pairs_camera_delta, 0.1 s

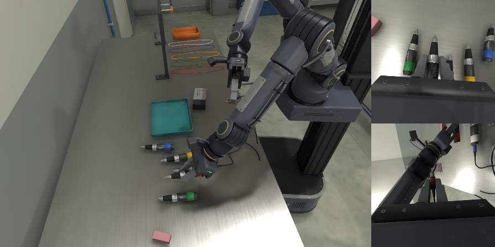R 151 -78 801, -16 91 -38, 9 40 91, 11. L -4 163 815, -60 61 51, -15 -72 68, 25. Camera 1592, -5 -72 -70

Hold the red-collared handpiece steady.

R: position x=+0 y=+0 z=+0 grip=-11 | L: position x=+5 y=-26 z=-9 rotation rx=+6.4 ry=-1.9 rz=-0.7 grip=-25
